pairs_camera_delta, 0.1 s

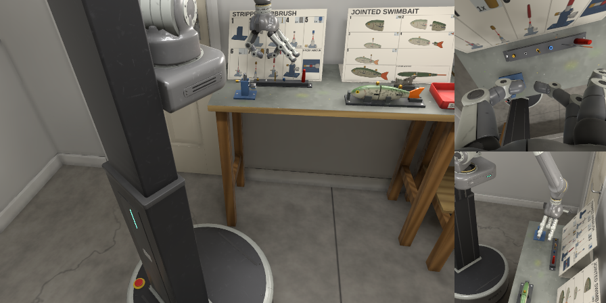R 156 -383 1300, 12 80 59, 89 18 -42, 15, tips 0 -22 158, 30 120 161, 0 16 160, -30 124 157. Base. Camera 1471, -7 -79 -62

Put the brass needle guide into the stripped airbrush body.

position x=+30 y=+13 z=+31 rotation rx=+1.0 ry=+16.8 rz=+11.8 grip=-1 thumb thumb_x=+0 thumb_y=+1 thumb_z=-1 index index_x=+0 index_y=+3 index_z=-3 middle middle_x=+0 middle_y=+2 middle_z=+0 ring ring_x=+0 ring_y=+0 ring_z=-1 | base forward=+0 left=+0 turn_left=+0.0
